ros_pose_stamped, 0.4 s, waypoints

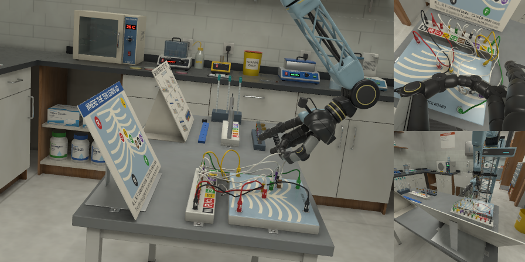R 464 -127 927, 71 -3 -71, 5 -99 10, 0, tips 0 -13 157, 30 100 174, 0 4 159, -30 100 174. Camera 909 1137 1298, -15 -96 -24, -99 13 9
pose: {position: {x: 0.4640, y: -0.1271, z: 0.9271}, orientation: {x: 0.923, y: 0.042, z: 0.381, w: 0.035}}
gripper: {position: 0.0000}
thumb: {thumb_x: 0.0000, thumb_y: -0.0128, thumb_z: 0.1573}
index: {index_x: 0.0303, index_y: 0.1005, index_z: 0.1741}
middle: {middle_x: 0.0000, middle_y: 0.0039, middle_z: 0.1591}
ring: {ring_x: -0.0303, ring_y: 0.1002, ring_z: 0.1742}

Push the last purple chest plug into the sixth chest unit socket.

pose: {position: {x: 0.4619, y: -0.1271, z: 0.9272}, orientation: {x: 0.918, y: 0.042, z: 0.393, w: 0.030}}
gripper: {position: 0.0004}
thumb: {thumb_x: 0.0000, thumb_y: 0.0042, thumb_z: 0.1463}
index: {index_x: 0.0303, index_y: 0.0960, index_z: 0.1757}
middle: {middle_x: 0.0000, middle_y: -0.0209, middle_z: 0.1413}
ring: {ring_x: -0.0303, ring_y: 0.0948, ring_z: 0.1757}
